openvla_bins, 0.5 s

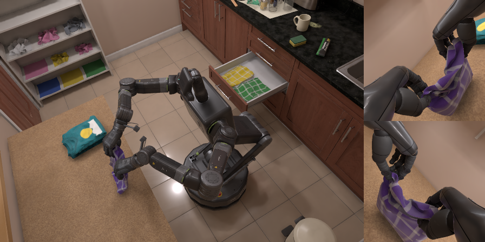R -348 171 1436, -5 75 65, -60 50 -62, 1, tips 17 42 122, 21 58 126, 4 58 125, -13 54 122, -27 54 110. L -288 251 1361, -15 60 78, 99 5 15, 0, tips 17 -44 122, 21 -59 126, 4 -55 124, -12 -52 122, -28 -53 109. Base. Camera 2229, -11 -59 -80

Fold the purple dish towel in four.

113 113 98 136 131 119 0 128 129 128 128 128 128 128 127 128 128 127 128 128 128 128 111 113 97 130 139 125 0 128 128 128 128 128 128 128 128 128 128 128 128 128 128 128 128 128 128
